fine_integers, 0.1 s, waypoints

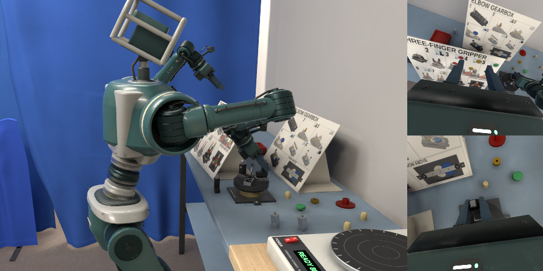R 476 -53 111, 61 -17 -77, -26 -97 1, 19. L 443 279 371, 70 -12 -70, -17 -99 1, 50. Base. Camera -362 -1305 580, 41 88 -23, 91 -42 3
47649,-5324,11059,28452,-3742,10221,1929,44281,27920,37072,28258,-2348,11757,4997,0,0,0

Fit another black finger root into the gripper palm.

47576,-5317,10086,28500,-3615,10217,0,44269,27881,37124,28321,-2361,11661,4997,31,-38,-2
